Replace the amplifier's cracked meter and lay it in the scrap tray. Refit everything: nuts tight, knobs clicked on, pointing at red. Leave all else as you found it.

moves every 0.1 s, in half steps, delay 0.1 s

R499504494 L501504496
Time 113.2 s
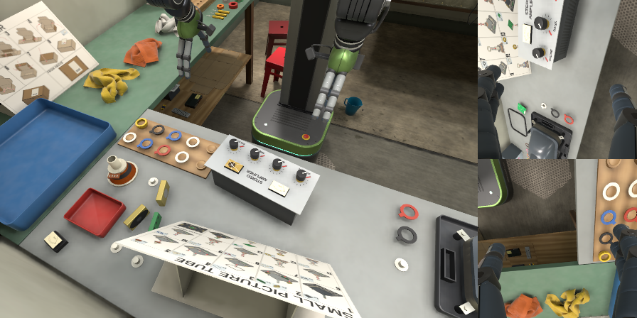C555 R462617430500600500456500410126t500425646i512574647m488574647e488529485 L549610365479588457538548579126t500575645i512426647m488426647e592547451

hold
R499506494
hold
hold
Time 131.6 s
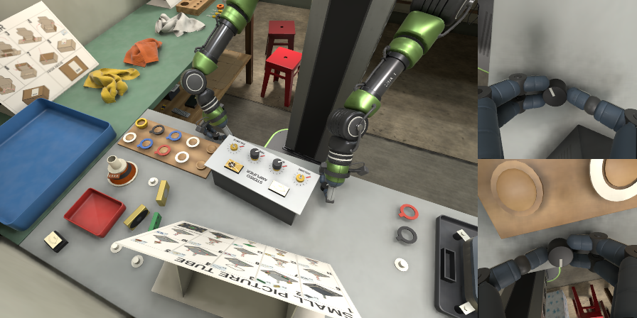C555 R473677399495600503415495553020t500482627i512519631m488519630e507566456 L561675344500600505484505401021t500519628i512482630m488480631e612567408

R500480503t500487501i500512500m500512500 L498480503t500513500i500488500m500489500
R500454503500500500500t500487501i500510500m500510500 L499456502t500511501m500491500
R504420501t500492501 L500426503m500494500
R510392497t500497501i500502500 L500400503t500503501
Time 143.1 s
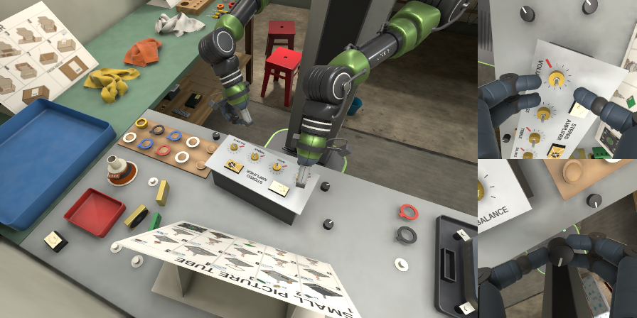C555 R492651390497600504434495575016t500485627i512518631m488517631e521566473 L535639336500600500468500405035t500526630i512475631m488475631e609566405

R498622506t500511495i500485491m500487492
R499602504t500514493i500484490m500485491
R500578503
R500556503
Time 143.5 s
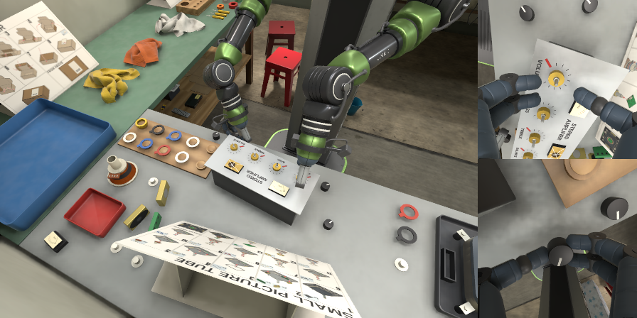C555 R491671391497600504434495575016t500484627i512518631m488517631e517567464 L535639336500600500468500405035t500526630i512475631m488475631e609566406

R500534503t500513493
hold
Rt500510496i500486492m500488493
hold
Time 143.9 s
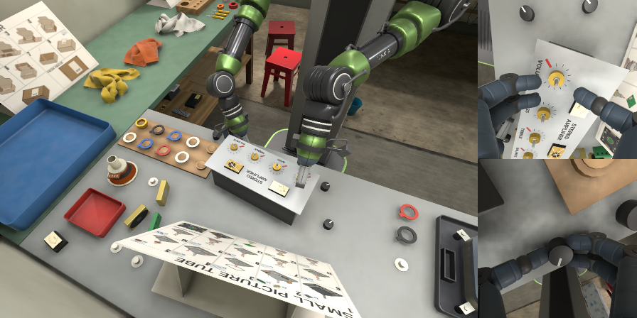C555 R491676390497600504434495575016t500484627i512518631m488517630e515566462 L535639336500600500468500405035t500526630i512475631m488475631e609566406

Rt500512495i500485491m500487492
Rt500514492i500484490m500486491
Rt500507496i500491495m500492496 L499510502t500497499i500502500m500501500
R500504503500502500500t500499500i500500501m500500501 L499528502t500493496i500505498m500505498
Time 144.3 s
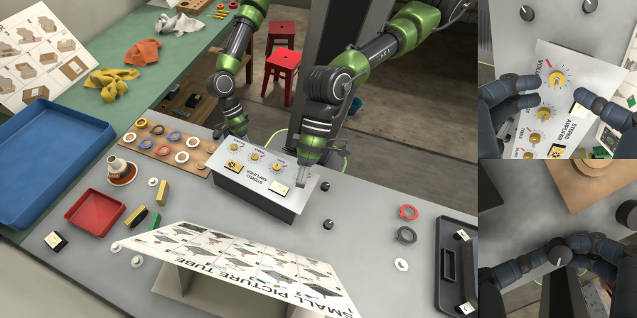C555 R491676390496600504434495575016t500484628i512518631m488517630e515566462 L535639336500600500468500405035t500526630i512475631m488475631e609566405

Rt500498500i500501500m500501500 L499542502t500497498i500502499m500502499
Rt500498500i500503500m500503500 L499546504t500493497i500505498m500506498
R498502503500498500500t500497500i500504500m500504500 L499536504t500502502i500499501m500499501
Rt500493500i500507500m500507500 L499522504500500500500
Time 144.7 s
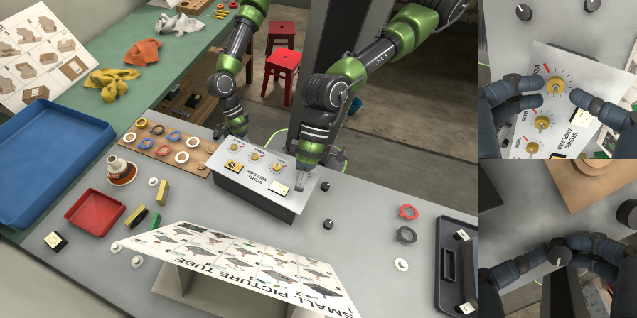C555 R491676390496600504435495575021t500481628i512519631m488519630e515566462 L535645336500600500468500405024t500520627i512479629m488479629e607566404

R498490503t500492501m500506500
R500472503t500492502i500503500 Lt500502501
R500444503t500497501
R500416503t500500501 Lt500502501
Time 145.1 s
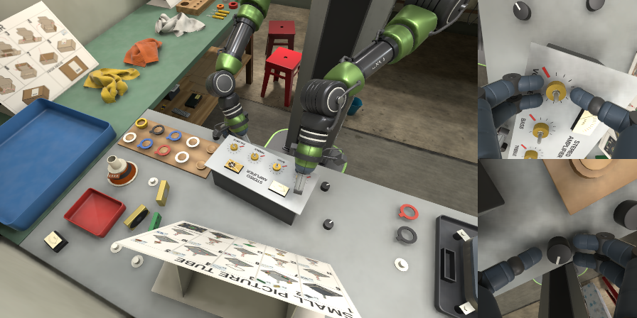C555 R491674390496600504434495575035t500473629i512525631m488525630e517567465 L535647336500600500468500405028t500523629i512477630m488477630e607566404

R499394502
R498380503t500501500 Lt500502501
R498376496501504498500 Lt500502501
R498378483500510497500 Lt500502501
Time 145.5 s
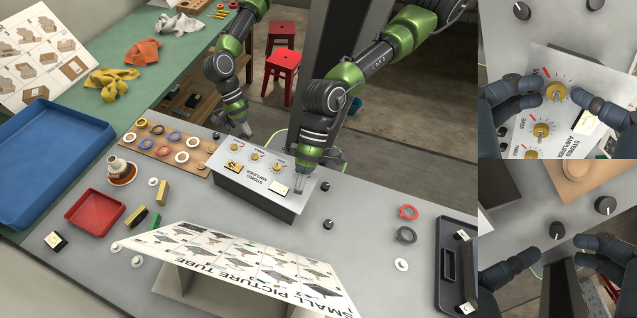C555 R491656390496600504434495575035t500473630i512525631m488525630e522566473 L535647336500600500468500405029t500523629i512477630m488477630e607566404

R499398464498520499500 Lt500503501
R500428440497532498500
R499460424497540498500
R499482414495544496500
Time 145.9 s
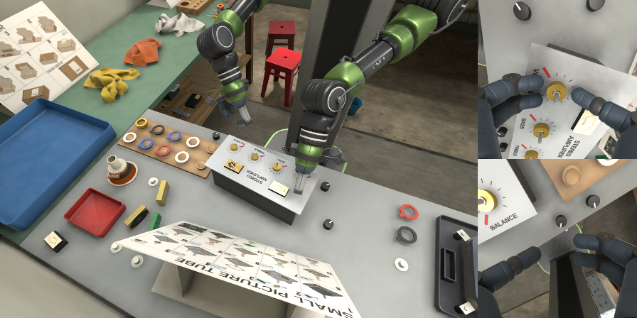C555 R491639384497600503444496583034t500474630i512525631m488525630e521566473 L535647336500600500468500405030t500524629i512477630m488477630e607566404

R498494416495542496500
R498498419494542498500
R499502432496534499500
R500512450496526499500
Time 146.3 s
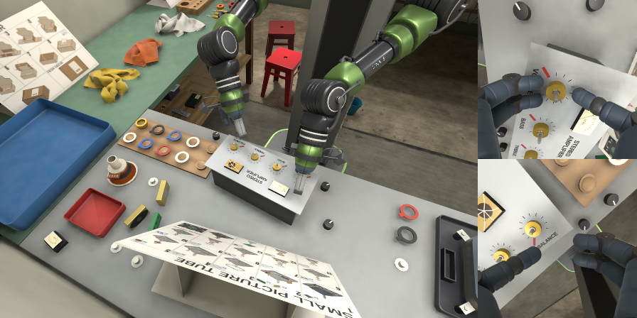C555 R491638369500600501466498594034t500474630i512525631m488525630e517567464 L535647336500600500468500405030t500525629i512477630m488477630e607566404

R499516472
R500512487498508499500
R498506499 Lt500501502
hold
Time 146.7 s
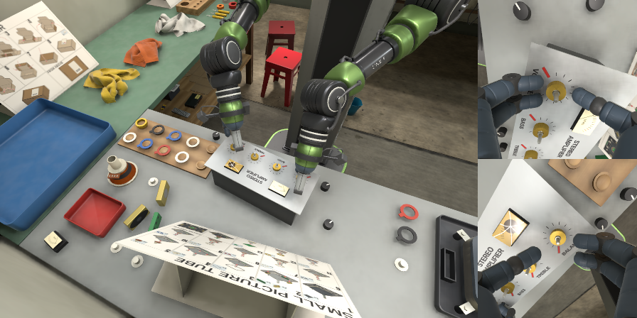C555 R491640363500600500475500597034t500474630i512525631m488525630e516566461 L535647336500600500468500405031t500525629i512477630m488477630e607566404

R499502504
Lt500501501
R499504504 Lt500496500i500504500m500504500
R499520504t500503499i500498499m500498499 L498502503501498498500t500494499i500505500m500505500
R499536504t500502500i500498500m500498500 L499500504501496498500i500505500
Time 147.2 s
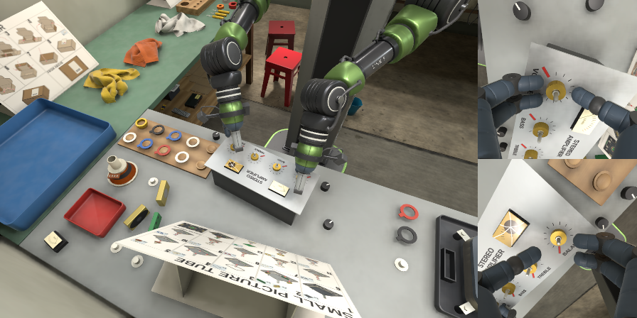C555 R491640363500600500475500597034t500474629i512525631m488525630e516566462 L535647335500600500468500405027t500523630i512479631m488479630e607566404

R498546503t500503499i500498499m500498500 L499500504500494500500t500495500i500505500m500505500
R499544502t500501500i500499500 L498498503500494500500t500495500i500505500m500505500
R499530502 L499500504500494500500t500495500i500505500m500505500
L498500503500494500500t500499500i500505500m500505500
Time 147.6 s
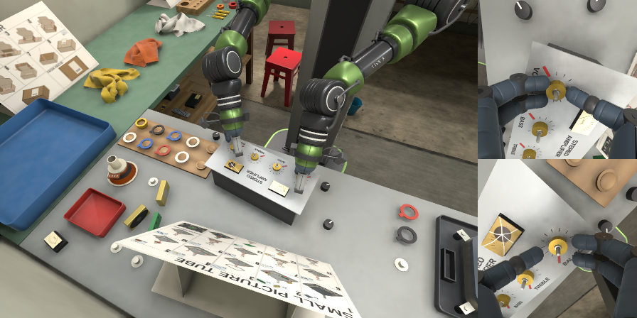C555 R491647363500600501475500597030t500476629i512523630m488523630e515566460 L535647336500600500471500404015t500516630i512485631m488484630e606566404

R499506504t500499501 L500502503500494500500t500501500i500501500m500505500
L500502503500490500500t500497498i500501499m500501499
R499506504500500500500 L499502502500472500500t500494497i500502498m500502498
L499502502500448500500t500491495i500504497m500504497
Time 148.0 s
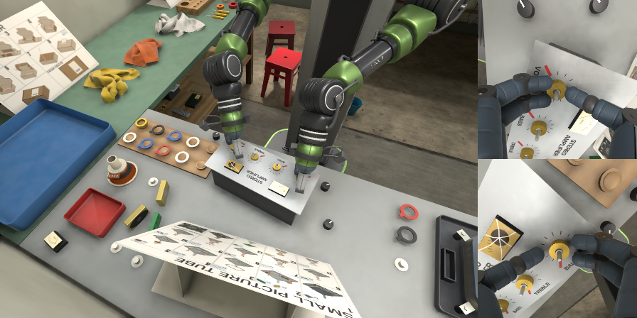C555 R491647363500600500475500597029t500477629i512523630m488523630e515566460 L535647336500600500475500403013t500516630i512486631m488486631e606566404

Rt500498502 L500502503500414500500t500495497i500503498m500503498
L499502504498386499500m500504498
Rt500497502 L499502504498368499500t500496499i500504498m500505497
L499502504500360497500m500506497
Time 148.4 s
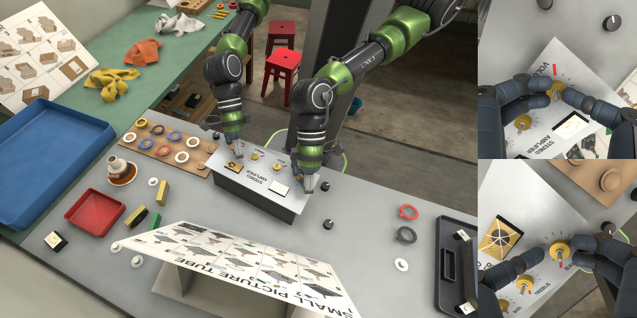C555 R491647363500600499475501597029t500477629i512523630m488523630e515566460 L536647336499600500525501403010t500513628i512487630m488486631e598565399

Rt500496502 L500502503501358498500i500505498
L500502503501358498500
Rt500496503 L499502504501358498500
R499506504 L499502504501358498500
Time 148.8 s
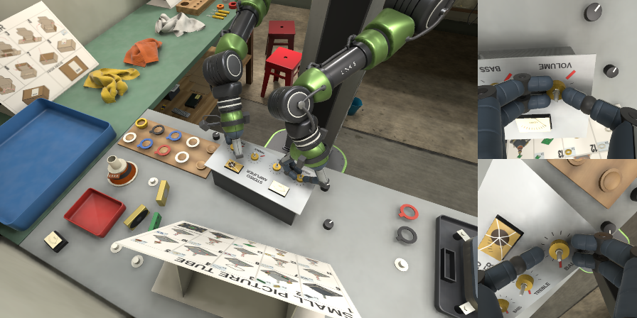C555 R491647363500600499475501597029t500477629i512523630m488523630e515566460 L536647336499600500588501453010t500513628i512487630m488486631e587562391

Rt500496503 L499502504501358498500
L499502504501358498500
L499502504501358498500
Rt500495503 L499502504503356500500
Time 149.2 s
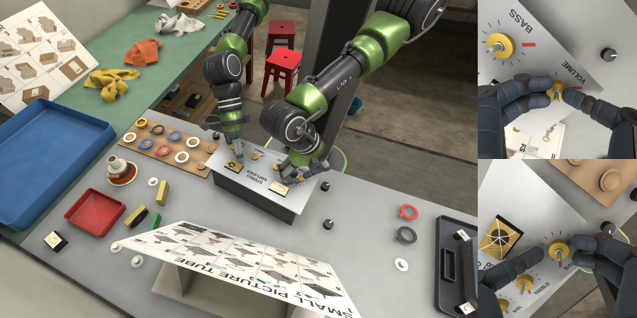C555 R491647363500600499475501597029t500477629i512523630m488523630e515566460 L536646336500600499595501533010t500514628i512487631m488486631e581558382

L499502504502356501500
L499502504502356501500
L499502504502358501500
L498502503502358501500i500505497m500507496
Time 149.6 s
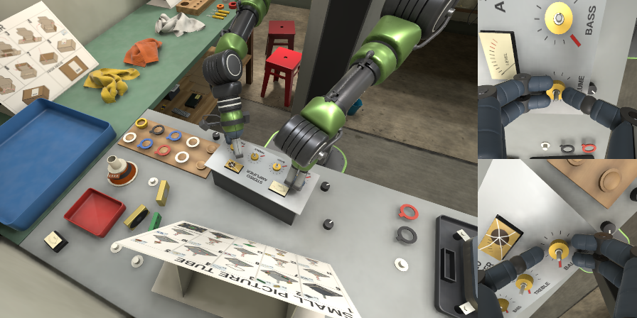C555 R491647363500600499475501597029t500477629i512523630m488523630e515566460 L535646336501600499540501592010t500513628i512487631m488486631e585559380

Rt500495503 L498504503500358503500
Rt500494503 L498504503499356502500
L498504503499356502500
L498504503500356503500
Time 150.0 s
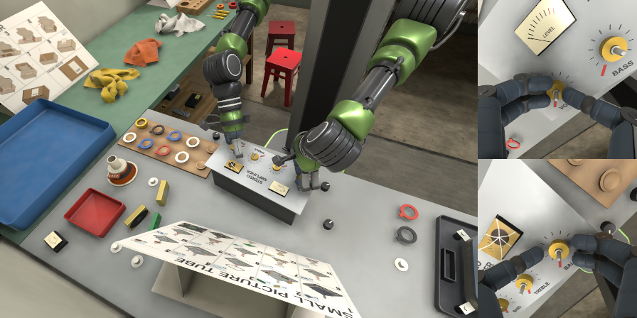C555 R491647363500600499475501597029t500476629i512523630m488523630e515566460 L535646336501600499459501591010t500513628i512487631m488486631e594563387

L500504503500356503500
L500504503499358502500
L500504503499358502500
L498504503499364502500t500497500m500507495
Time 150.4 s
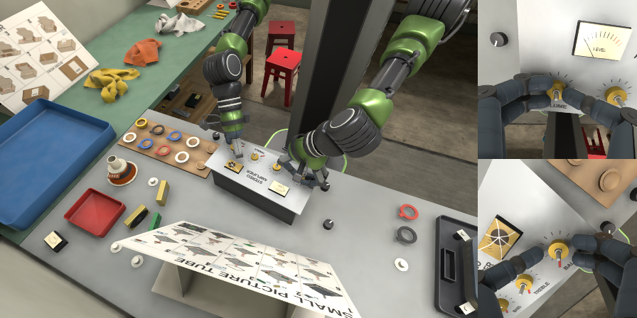C555 R491647363500600499475501597030t500476629i512523630m488523630e515566460 L535646336501600501405501532010t500513628i512487631m488486631e603566398

L498502503498402503500
hold
hold
hold
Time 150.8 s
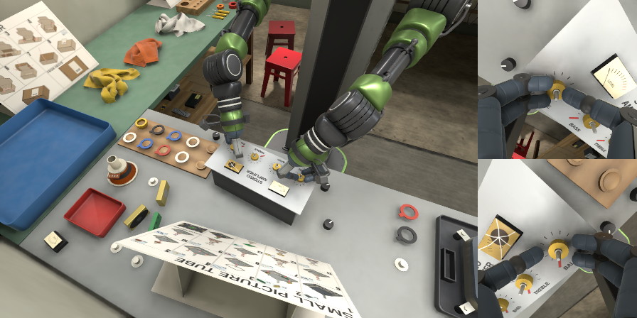C555 R491647363500600499475501597030t500476629i512523630m488523630e515566460 L535646336500600501402500480010t500514628i512487631m488486631e607566403

hold
Rt500494502 Lt500498500i500504498m500505497
L498504503500510500500t500499500i500501499m500502499
L499504504500548500500t500501500i500499500m500499500
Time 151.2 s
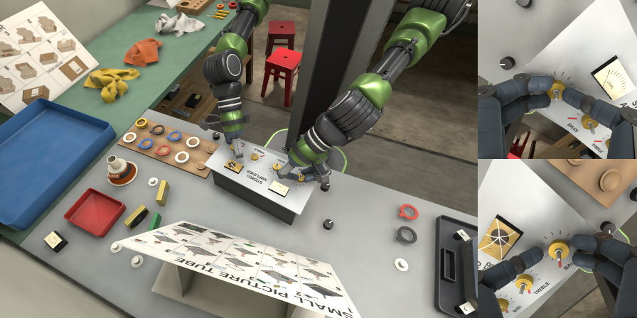C555 R491647363500600499475501597030t500476629i512523630m488523630e515566460 L535646336500600500402500480011t500514629i512486631m488486631e607566403

Rt500494503 L499504504498590499500t500502500i500498500m500498500
L499504504500622500500t500504500i500497500m500496500
Rt500495503 L499504504500636500500t500505500i500495500m500495500
L499502504502638501500t500506501i500494500m500495500
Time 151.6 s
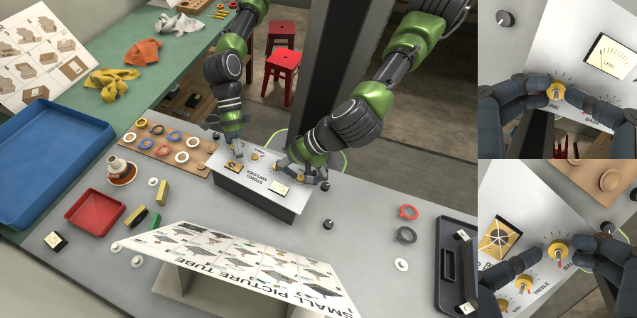C555 R491647363500600499475501597031t500475629i512523630m488523630e515566460 L535647336501600499408501539018t500518629i512483631m488482631e602565396

L499500502502638501500t500506501
L499498502502638501500t500503501
Rt500495503 L499498502503638500500
L499498502501638498500
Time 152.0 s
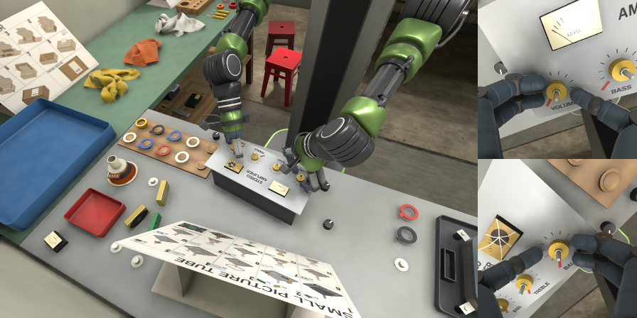C555 R491647363500600499475501597030t500475629i512523630m488523630e515566460 L536647336500600499464501593027t500523630i512479631m488479631e593562385

L499498502501638498500
L499500502501638498500
Rt500495503 L500500503501638498500
L500500503500638497500
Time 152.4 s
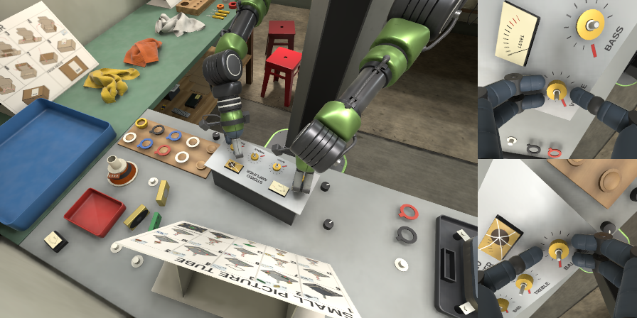C555 R491647363500600499475501597030t500476629i512523630m488523630e515566460 L536647336499600500543501590027t500523630i512479631m488479631e584558380

L500498503500638497500
Rt500496503 L499498502500636497500
L499500502500636497500
L499502502498636499500
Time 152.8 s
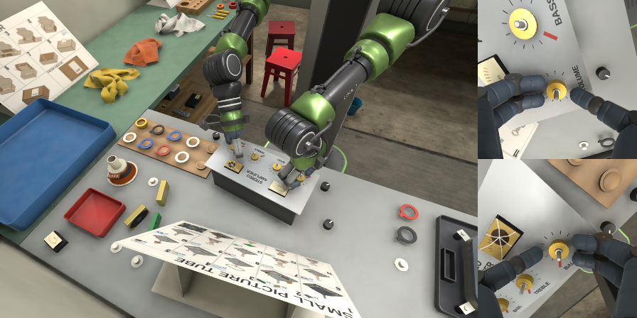C555 R491647363500600499475501597030t500476630i512523630m488523630e515566460 L536647336499600500595500532027t500523630i512479631m488479631e581558383

L499502502498638499500
L500500503498638499500
L500500503498638499500
L499500502500638500500
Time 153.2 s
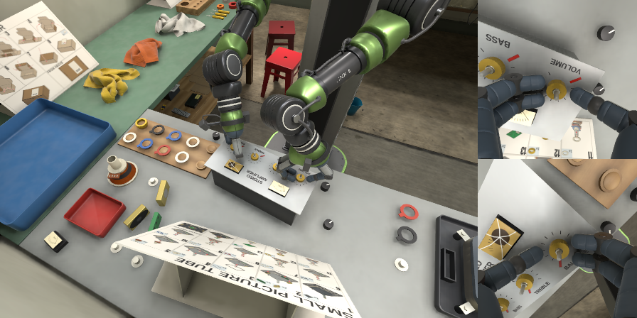C555 R491647363500600499475501597030t500476630i512523630m488523630e515566460 L536646336500600500589500454027t500523630i512479631m488479631e587562391

L499502502500638500500
L498502503499638502500
L498502503499638502500
L498500503498638503500
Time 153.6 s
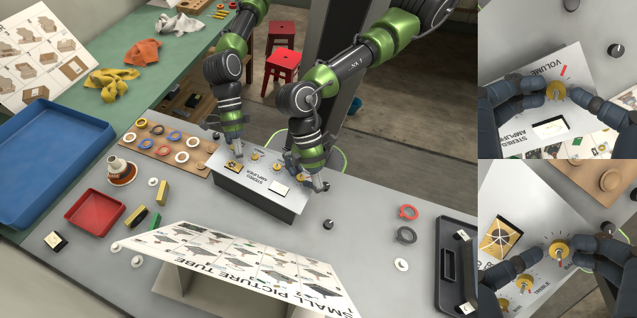C555 R491647363500600499475501597030t500476630i512523630m488523630e515566460 L536647336501600501528501404027t500523630i512479631m488479631e599565399

Rt500496502 L496500502498630503500
L497500500498592503500
hold
hold
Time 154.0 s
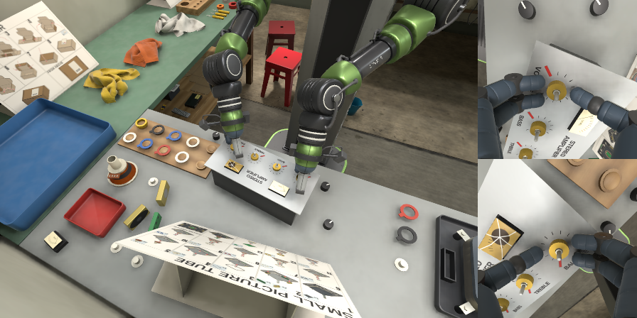C555 R491647363500600499475501597030t500476630i512523630m488523630e515566460 L535646335501600500469500405027t500523630i512479631m488479631e606566404

L498502503
hold
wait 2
R499504504502498501500t500502501i500496500m500496500 Lt500496500i500505500m500504500
R499502504502496501500t500505500i500495500 L499502504500496500500t500495500m500505500
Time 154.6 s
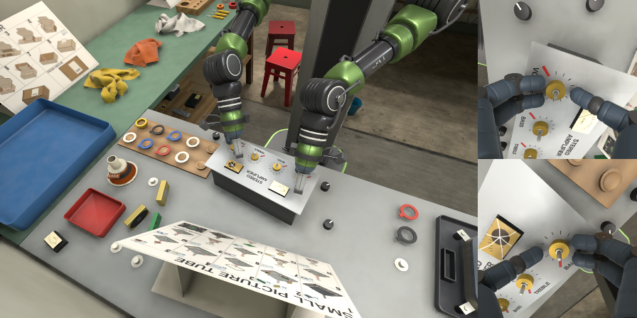C555 R491647363500600499475501597029t500476630i512522630m488522630e515566460 L535646336500600500468500405025t500522630i512480631m488480631e607566404

R499502504502494501500m500495500 Lt500495500i500505500m500505500
R499502504501494498500t500506499i500495500m500496500 L499502504500494500500t500495500i500505500m500505500
R499502504500494500500t500505499i500495500m500496500 L499500504500494500500t500495500i500505500m500505500
R499502504500494500500t500505500i500495500m500496500 L499500504500490500500t500499500i500505500m500501500
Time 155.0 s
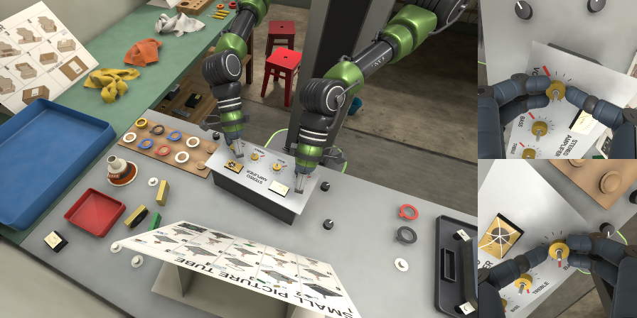C555 R491647363500600500472500596017t500482629i512516630m488517630e515566460 L535646336500600500471500404014t500516630i512485631m488485631e607566404

R499500504500494500500t500502500i500495500m500496500 L499502502500472500500t500497498i500502499m500502499
R499500504500490500500t500499500i500501500m500496500 L499502502500448500500t500495496i500503497m500503497
R500502503500472500500m500495500 L500502503500414500500t500494496
R499502502500448500500t500504498i500498499m500500499 L499502504498386499500m500505497
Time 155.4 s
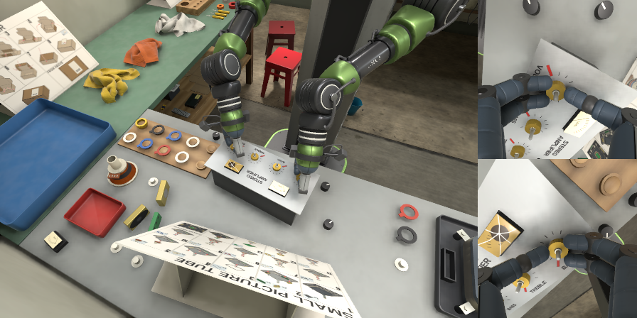C555 R491647364500600500465500594015t500482630i512516631m488513631e515566459 L536647336500600501496501400012t500515628i512487630m488485631e604566402

R499502502500414500500t500507497i500495498m500499499 L498500503498366499500t500495498
R498502503500386500500t500508496i500493497m500498498 L498500503498358499500i500504498m500506497
R499502504500368500500m500497498 L499500502498358499500
R499502504501360498500m500496498 L499500502501358498500
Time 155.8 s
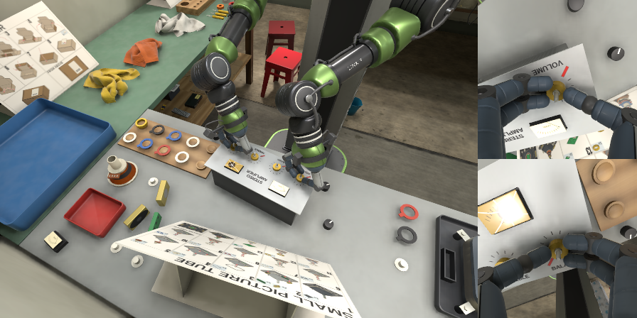C555 R491647364499600500419499559012t500485628i512514630m488513630e511565451 L536647336499600500568501427012t500515628i512487630m488485630e593564396

R499502504501358498500 L499500502501358498500
R499502504501358498500 L499500502501356498500
R499500504501358498500 L499500502501356498500
R499500504503358500500 L499500502501356498500
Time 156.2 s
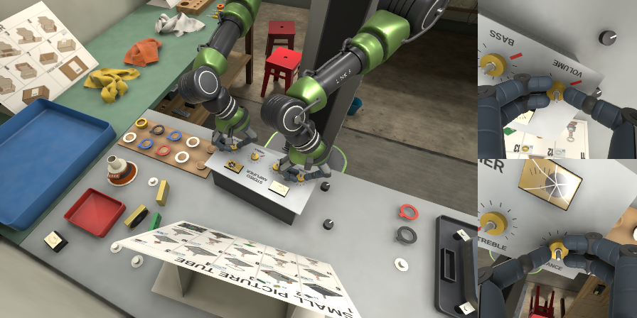C555 R491647364499600499402499481011t500485628i512514630m488513630e506562438 L536647336499600499600501501012t500515628i512487630m488485630e583560386

R499502504503358500500 L500500503501358498500
R499502504503358500500 L500500503501358498500
R499502504502358501500 L500500503502356501500
R499500504502358501500 L500500503502356501500
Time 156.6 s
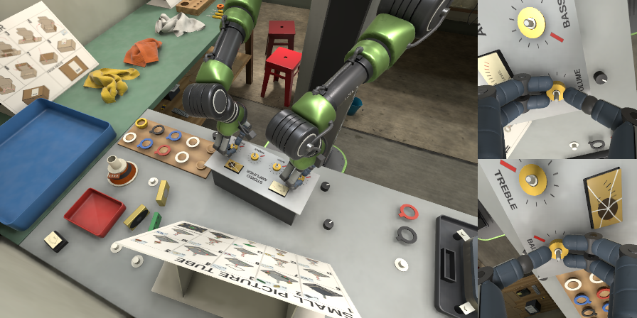C555 R491647364500600499448499415011t500485628i512514630m488513630e505558428 L535646336500600499567501574012t500515628i512487630m488485630e582558380

R499500504502358501500 L500500503502356501500
R499502504502358501500 L499500504502356501500
R498502503500358503500 L499500504502356501500
R498502503500358503500 L499500504500356503500
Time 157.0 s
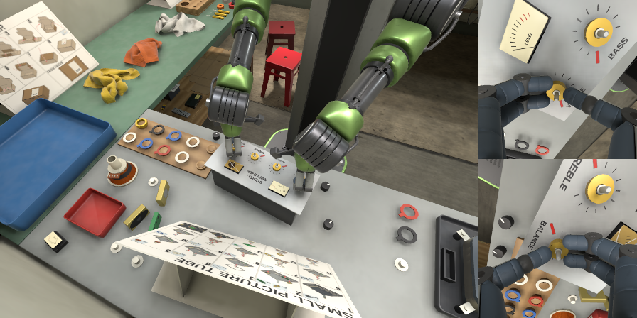C555 R491647364501600499527499404011t500485628i512514630m488513630e510559428 L535646336501600499490501599012t500515628i512487630m488485631e590561383

R499502502500356503500 L500500503500356503500
R499502502500356503500 L499500504499356502500
R499502502498356503500 L500502503499356502500
R499502502498358503500t500505498i500494497 L499502504499356502500
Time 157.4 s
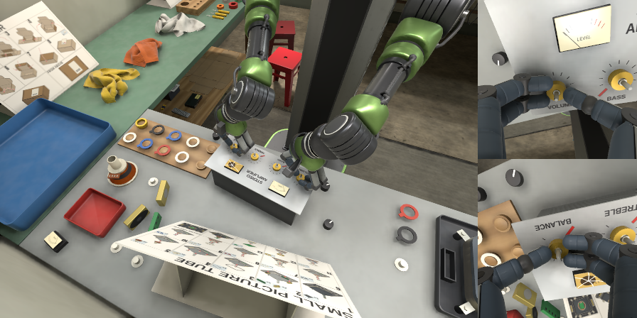C555 R491647364501600500589499455011t500485628i512514630m488513630e514563439 L535646336501600500419501559012t500515628i512487630m488485631e599565393

R500502503498358503500 L499502504499356502500
R500502503498358503500 L499500504498364503500
R500502503497356500500 L498500503498404503500
R499502502497364500500 L498500503498448503500
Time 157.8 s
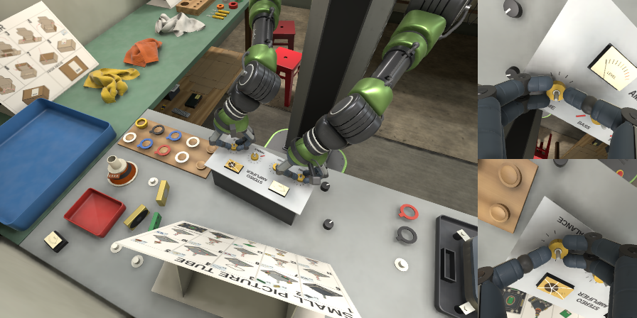C555 R491647363501600501594499535011t500485629i512514630m488513630e516566453 L535646336501600500401501487012t500515628i512487630m488485631e607566402

R498502503496402502500
L498500503499496502500m500507496
hold
R498502503
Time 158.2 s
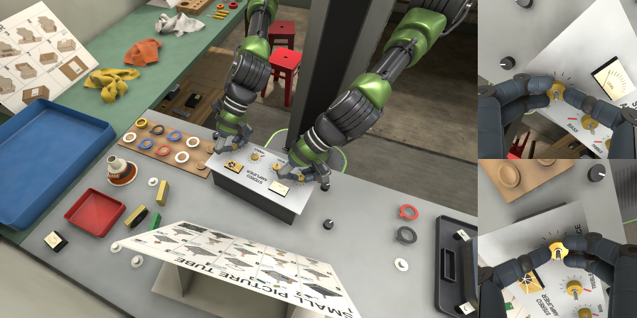C555 R491647363500600501571500571012t500485628i512514630m488513630e516566459 L535646336500600500402500479012t500515628i512487630m488485631e607566403

hold
hold
Rt500502499i500497498m500498498 L499502504500502500500t500498499i500502499m500504498
R498502503500510500500t500499500i500499500m500499500 L499502504500510500500t500501500i500501500m500501500
R499502504500548500500t500498500i500501500m500501500 L499502504500548500500t500502500i500498500m500498500
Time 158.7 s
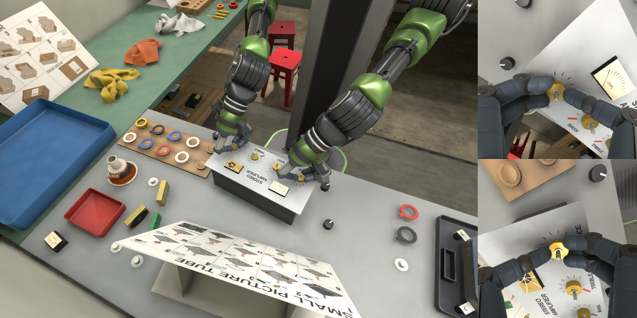C555 R491647363500600500571500570012t500484629i512514630m488514630e516566460 L535646336500600500402500481013t500515628i512486630m488485631e607566403

R499502504500590500500t500497500i500503500m500503500 L499502504498590499500t500503500i500497500m500497500
R499502504498622499500t500497500i500505500m500505500 L499502504500622500500t500503500i500496500m500495500
R499502502499634502500t500496500i500506500m500506500 L499500504500634500500t500504500i500494500m500495500
R499500502499638502500t500496500 L498500503502636501500t500504501m500497500
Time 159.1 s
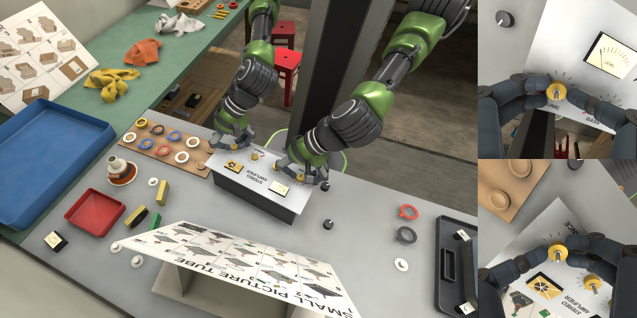C555 R491647364501600500598499518021t500480629i512518630m488518630e516566451 L535647336500600499408501539021t500519629i512482631m488481631e602566396

R499500502502638501500t500498500 L499498504503638500500
R499498502500638500500 L500500503503638500500
R500500503501638498500 L500498503501638498500
R500500503501638498500t500500501 L500500503501636498500
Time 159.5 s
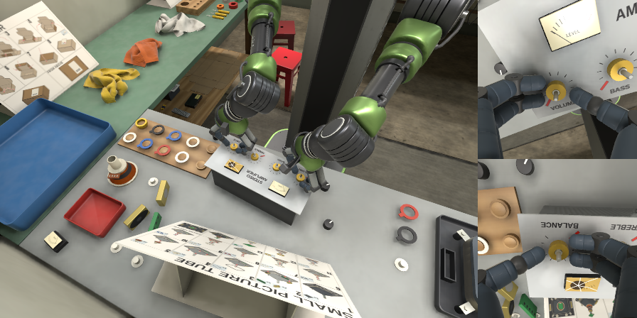C555 R491647364500600499581499441025t500478629i512521631m488520630e514562437 L535647336499600499465500593026t500522629i512479631m488479631e593562385

R499500504502636497500 L500498503501636498500
R501500506502636497500 L502498504500638497500
R501500506501636498500 L502498504500638497500
R502500504501638498500 L502500504500638497500
